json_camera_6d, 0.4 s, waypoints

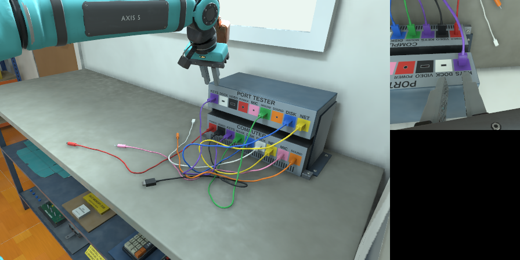R 51 -150 778, 21 59 78, -89 -21 40, 21. Base. Camera 465, 1 -89 -46
{"arm": {"position": [0.051, -0.150, 0.778], "rotation": [-0.401, 0.779, -0.481, -0.892, -0.214, 0.398], "gripper": 0.021}, "base": [0.000, 0.000, 0.000]}

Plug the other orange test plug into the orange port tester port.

{"arm": {"position": [-0.044, -0.108, 0.862], "rotation": [-0.211, 0.810, -0.547, -0.973, -0.119, 0.198], "gripper": 0.021}, "base": [0.000, 0.000, 0.000]}
